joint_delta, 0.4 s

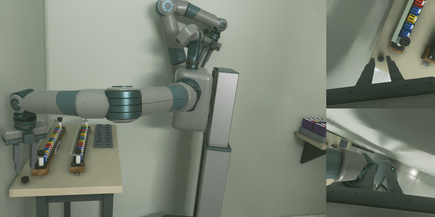R joints 155 -8 16 132 9 92 77, -7 -303 416, 33 -6 -94, -83 -50 -26, 30. L joints 105 67 -112 86 -78 72 -27, 626 523 64, 14 -14 -98, -68 -74 1, 38. Torso joints 687. Base. Camera 106 1353 545, 5 -97 -25, -99 -8 9

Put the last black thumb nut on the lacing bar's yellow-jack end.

R500500500499500501500500 L486501489506491471504500 B500500500
